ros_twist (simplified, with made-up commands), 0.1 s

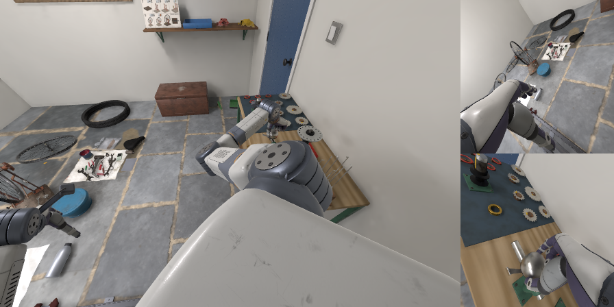R 191 -745 103, 0 1 -100, -38 -92 -1, 33, tips 16 14 124, 15 81 126, 6 43 67, -10 40 59, -21 40 54. L 623 50 144, 0 0 -100, -100 0 0, 96, tips 15 12 123, 21 -106 124, 4 -106 125, -13 -107 122, -28 -104 102. Base. Head -61 49. Camera 88 -69 662, 32 -58 -75, -88 -48 0

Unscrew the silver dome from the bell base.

right_twist: {linear: {x: 0.002, y: -0.002, z: 0.009}, angular: {x: 0.01, y: 0.02, z: 1.41}}
right_gripper: {position: 0.018}
right_thumb: {thumb_x: 0.005, thumb_y: -0.012, thumb_z: 0.001}
right_index: {index_x: 0.000, index_y: 0.000, index_z: 0.000}
right_middle: {middle_x: 0.000, middle_y: 0.000, middle_z: -0.018}
right_ring: {ring_x: 0.000, ring_y: 0.000, ring_z: 0.000}
right_little: {little_x: 0.000, little_y: 0.000, little_z: 0.000}
left_twist: {linear: {x: 0.000, y: 0.000, z: 0.000}, angular: {x: 0.00, y: 0.00, z: 0.00}}
left_gripper: {position: 0.096}
left_thumb: {thumb_x: 0.000, thumb_y: 0.000, thumb_z: 0.000}
left_index: {index_x: 0.000, index_y: 0.000, index_z: 0.000}
left_middle: {middle_x: 0.000, middle_y: 0.000, middle_z: 0.000}
left_ring: {ring_x: 0.000, ring_y: 0.000, ring_z: 0.000}
left_little: {little_x: 0.000, little_y: 0.000, little_z: 0.000}
cmd_vel: {linear: {x: 0.000, y: 0.000}, angular: {z: 0.00}}
head: {pan: 0.00, tilt: 0.00}
